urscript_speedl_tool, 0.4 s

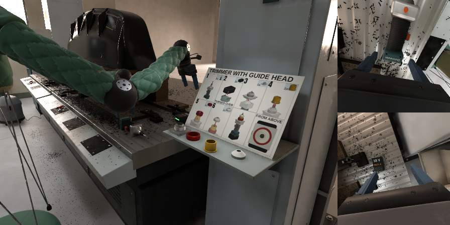R 124 207 1151, 29 94 18, 52 0 -85, 90. L -245 364 1126, -1 100 2, -77 0 -64, 86. Base. Camera 461, 0 30 95, 100 0 0

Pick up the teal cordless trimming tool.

speedl(in_tool([0.000, 0.000, 0.000, 0.00, 0.00, 0.00]), a=5) # right
rq_move(46) # right
speedl(in_tool([-0.001, 0.001, 0.086, -0.01, 0.00, 0.04]), a=5) # left
rq_move(44) # left
set_base([0.000, 0.000, 0.000])
